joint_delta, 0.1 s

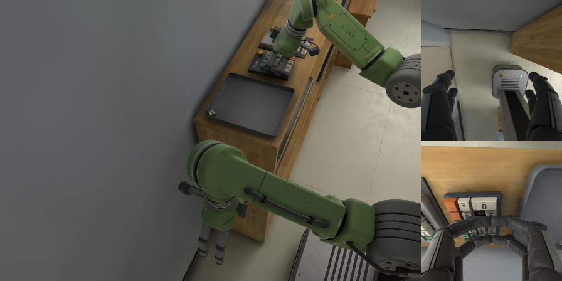R joints 16 -13 34 96 143 122 32, 491 -289 34, 32 0 -95, -3 100 -1, 0, tips 18 -7 127, 18 6 126, -18 7 129, -18 -7 129. L joints 7 -31 71 74 118 150 -159, 418 243 63, 0 0 -100, 0 -100 0, 126, tips 18 74 147, 18 -74 147, -18 -74 147, -18 74 147. Torso joints 761. Base. Camera 284 452 749, 31 -48 -82, -90 -43 -9

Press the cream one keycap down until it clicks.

R501504475492523462521500t500501501i500496500m500495497r500506497 L498503501495498502501500 T499 B500500500
